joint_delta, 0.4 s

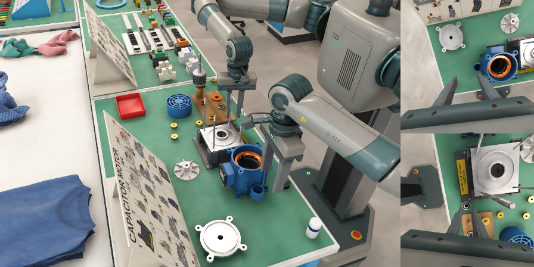R joints 95 32 -98 128 90 -83 21, 455 -102 878, 1 0 -100, 96 -27 1, 26. L joints 91 55 -77 118 98 -102 -119, 520 292 977, 0 0 -100, -5 -100 1, 62. Torso joints 633. Base. Camera 878 769 1621, -24 -71 -66, -95 32 0

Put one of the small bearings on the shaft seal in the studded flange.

R495496498502494503504500 B500500500
